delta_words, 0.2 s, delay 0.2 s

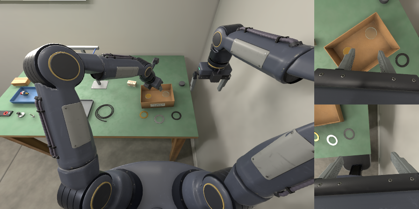R 214 434 395, 0 100 0, 100 0 -1, 110. L -5 568 524, 27 90 35, 81 -2 -58, 52. Camera 708, 0 82 58, 100 0 0

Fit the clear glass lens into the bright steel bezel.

L right 39 down 47 away 27 tipaway 4 cw 5 tipright 2
